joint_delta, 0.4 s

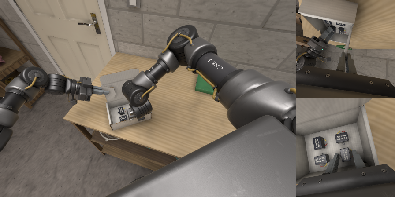R joints 85 12 -122 111 -66 -40 14, 486 -132 32, 42 -4 -91, -9 -100 0, 41. L joints 65 14 -60 56 -68 22 25, 598 -15 155, -13 -86 -49, 99 -15 1, 5. Torso joints 778. Base. Head -24 53. Camera 117 -31 666, 55 -25 -80, -41 -91 0

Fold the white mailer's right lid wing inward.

R562512527570446544559500 L502496494491499500498495 B500500500
